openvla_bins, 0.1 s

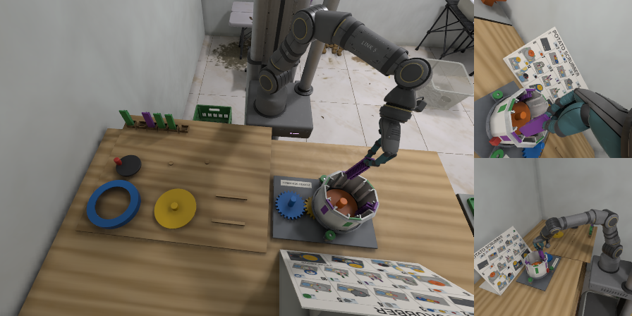R 352 2 625, -22 50 84, -11 84 -53, 0, tips 12 33 105, 20 45 105, 5 46 105. Base. Camera 1621, 0 -53 -85

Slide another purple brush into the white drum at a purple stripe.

128 129 130 128 128 128 0 128 128 128 128 128 128 128 128 128 128 128 128
